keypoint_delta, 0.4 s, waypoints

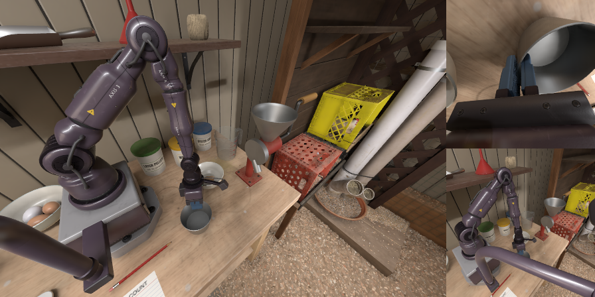R -94 495 289, 3 98 -19, 12 -19 -97, 7. Camera 537, 0 63 77, 100 0 0

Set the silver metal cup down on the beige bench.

R500500500496505529503495472
